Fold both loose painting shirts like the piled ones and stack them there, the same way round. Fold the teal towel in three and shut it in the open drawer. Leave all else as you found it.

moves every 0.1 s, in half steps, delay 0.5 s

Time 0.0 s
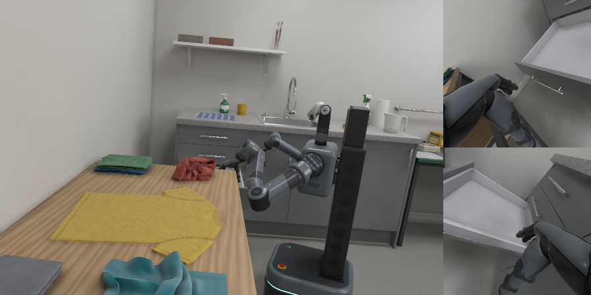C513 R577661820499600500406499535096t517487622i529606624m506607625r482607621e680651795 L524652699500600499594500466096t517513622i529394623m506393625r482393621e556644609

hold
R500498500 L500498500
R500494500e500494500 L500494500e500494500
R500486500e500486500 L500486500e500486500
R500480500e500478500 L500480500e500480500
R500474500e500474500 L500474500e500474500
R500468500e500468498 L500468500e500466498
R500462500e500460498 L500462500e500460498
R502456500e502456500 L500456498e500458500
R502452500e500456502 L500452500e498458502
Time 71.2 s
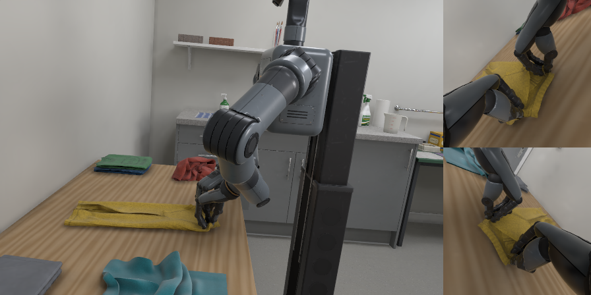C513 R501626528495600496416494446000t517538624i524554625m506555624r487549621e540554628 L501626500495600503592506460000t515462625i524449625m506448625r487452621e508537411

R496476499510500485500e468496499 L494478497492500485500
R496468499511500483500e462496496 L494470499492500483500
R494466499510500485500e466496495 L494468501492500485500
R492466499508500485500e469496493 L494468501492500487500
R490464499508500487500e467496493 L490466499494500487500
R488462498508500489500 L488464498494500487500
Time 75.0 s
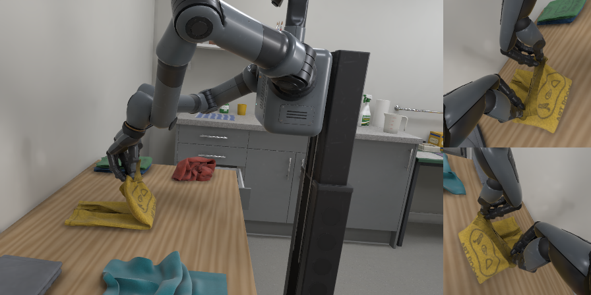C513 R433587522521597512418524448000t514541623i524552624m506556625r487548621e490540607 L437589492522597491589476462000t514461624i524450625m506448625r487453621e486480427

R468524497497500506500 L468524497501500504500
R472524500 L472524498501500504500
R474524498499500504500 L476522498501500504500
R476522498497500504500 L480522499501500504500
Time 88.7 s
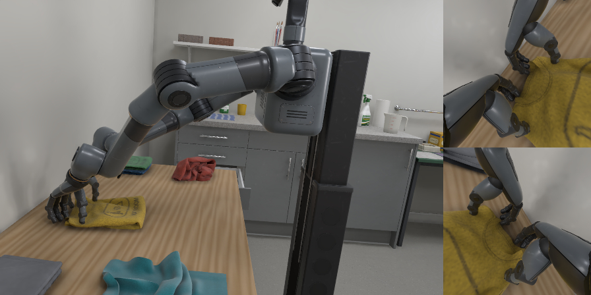C513 R395624516509599506416511446058t517510624i527583624m506584624r484584621e483543571 L397624487510599496591489460058t517491624i527416625m506416624r484416621e476517447

R498504500 L504514499t500499500m500497501
Li500495501m500496501
Lm500496501
Rt500505500i500496500m500497500r500497500 Lt500496500i500502500m500502501r500503500
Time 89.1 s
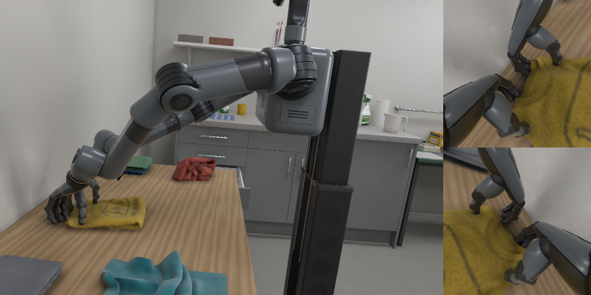C513 R396626516509599505416510446058t517510624i527583624m506584624r484584621e484543568 L397625487509600497591491460056t517491624i527418624m506418624r484416621e476519447

Rt500507500i499495500m500495500r500495500 Lt500495500i500504500m500505500r500505500
R498502500i500495500 L507514497t500495500i500505500
R500502502t500505500i500495500m500496500r500495500 L511514496t500495500i500505500m500505500r500505500
R502502502t500504500i500495500m500496500r500495500 Lt500496500i499506500m500505500r500505500
Rt500504500i500495500m500496500r500495500 L513514496t500496500m500505500r500506500
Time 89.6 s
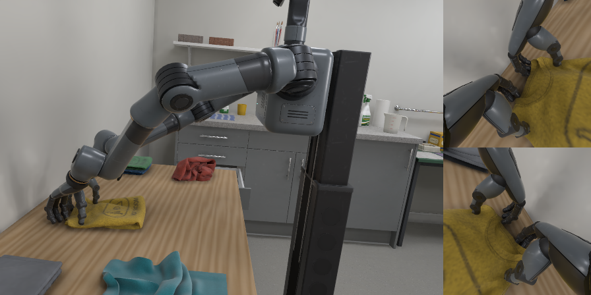C513 R396626516509599505416510446058t517510624i527583624m506584624r484584621e484544568 L397625487508600497591491460056t517491624i527419625m506417624r484416621e476519447

R502502502t500504500i500495500m500496500r500495500 Lt500496500m500505500r501506500
Rt500504500i500495500m500496501r500495500 L511514496t500496500i499506500m500505500r501506499
R500502502t500505500i500495500m500496501r500495500 L511514494t500496500m500505500r501506499
R500500500t500505500i500495500m500495500r500495500 L511514494t500495500i499507499m500505500r500506500
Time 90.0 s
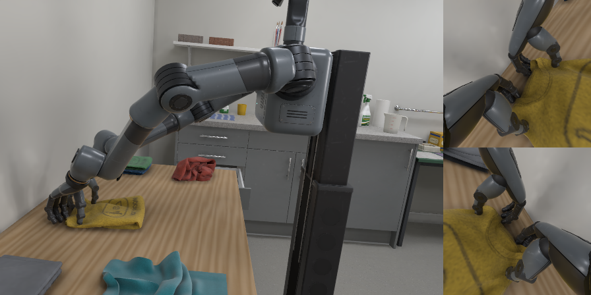C513 R396626517509599505416510446047t517515624i526578625m506579624r485579621e484544569 L396625488508600497591491460048t517486624i526421625m506422625r485421621e476519447

R502502500t500505500i500495500m500494500r500494500 L511514494t500495500m500505500
Rt500506500i500495500m500494500r500494500 Lt500495500m500505500r500505500
R502502502t500506500i500495500m500495500r501494500 L509512495t500495500i500505500m500505500r500505500
Rt500507500i500495500m500494500r501494500 L509510495t500494500m500505500r500505500
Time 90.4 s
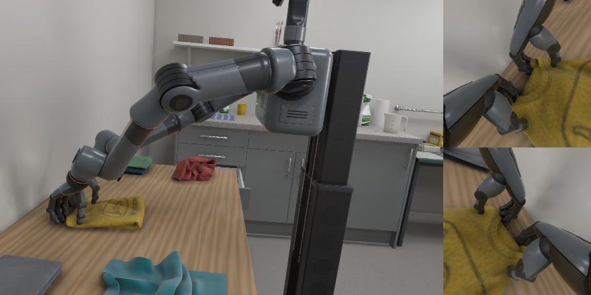C513 R397626517509599505416510446038t517518624i526572625m506574624r485572621e484544570 L397625487508600497591491460040t517482624i526422625m506429625r485429621e476519446

Rt500507500i499494500m500494500r501494500 L509510495t500494500i500505500m500505500r500505500
R500504500t500508500i499494500m500494500r501494500 L509512497t500494500i499505500m500505500r500505500
R502504502t500509499i499493499m500494499r501494500 L509510497t500493500i499505500m500506500r500505500
R502504502t500510499i499493499m500494499r501494500 Lt500493500i499506500m500506500r500505500
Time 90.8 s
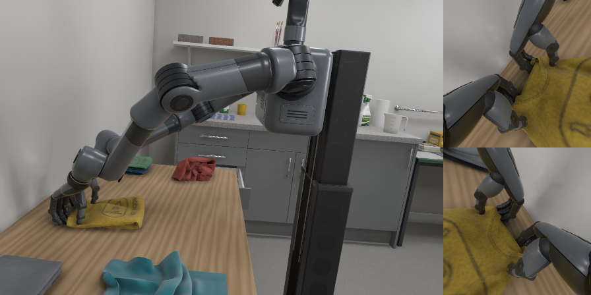C513 R397626517509599505416510446028t517522624i525566625m506567625r486565621e484545571 L398625487509600497591491460031t517478624i526426625m506435625r486435621e477519445

R502504502t500504499i499493500m500494500r501494499 L507510495t500492499i499506499m500506499r500505500
Ri499494500m500495500r501494499 Lt500496499i499506500m500507499r500506500
R502506502i499491499m500494500 Li499506500m500507499r501506500
Ri499491498m500493499r500497500 L503510496i499506500m500507499
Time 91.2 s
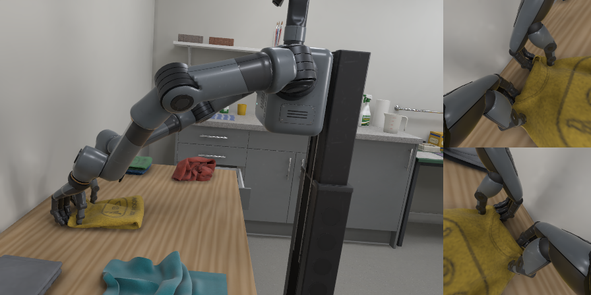C513 R397626517509599505416510446017t517527625i525561625m506561625r486558621e484545572 L398625487509600497591490460022t517473624i526429625m506441625r486442621e477519444

Rm500493499 Li499507499
Rt501516496i499491497m500496497 Li499508499m500503498
Rt503532489i499483493m500492495 Li499507499
Rt506544479i498475487m500488492 Li499507499m500502499
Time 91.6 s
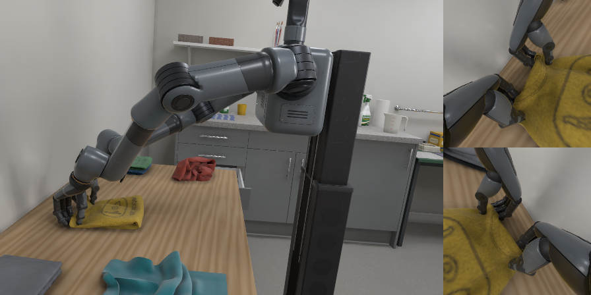C513 R398626518509599505416510446010t516530625i524556626m506556626r487550621e485545574 L400625486509599496591490460012t517469624i525434625m506446625r487448621e477518444

Rt506545477i498474486m500486492 Lt501487497i499507498m500505498
R498504502 Lt503472490i499515494m500509496
Lt506459480i498523489m500514492
Rt507544477m500485492 Lt506458478i498523489m500515492
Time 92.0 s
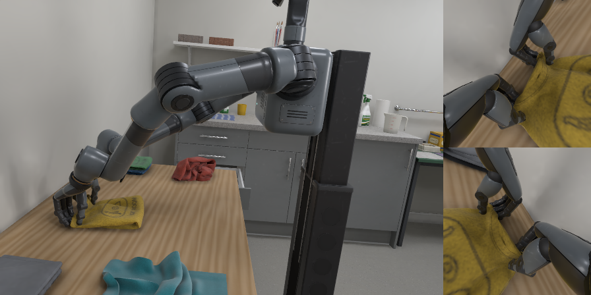C513 R398626518509599505416510446006t517529624i524551625m506552626r487548621e485545574 L399625486509599496591490460010t516470624i525439625m506449626r487452621e477518444

R498500502i498473486 L500504498m500515491
R498494502 L500496498t506459478i498522489m500516491
R500486502 L500490498
R500478502m500484492 L501482496t507458478e499480492
